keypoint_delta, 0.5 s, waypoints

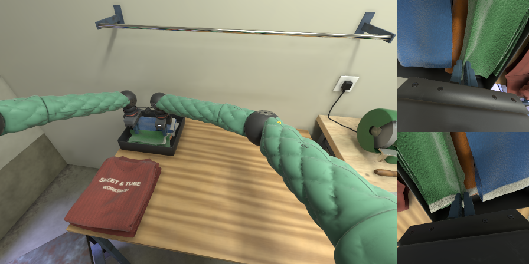R -182 676 752, 1 100 4, 15 -4 99, 7. L -343 677 771, 0 100 4, -14 4 -99, 8. Base. Head 0 41. Camera 1532, 0 67 75, 100 0 0

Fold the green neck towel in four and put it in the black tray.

R502499501501500504500501495 L501500500501500505499500496 E501500
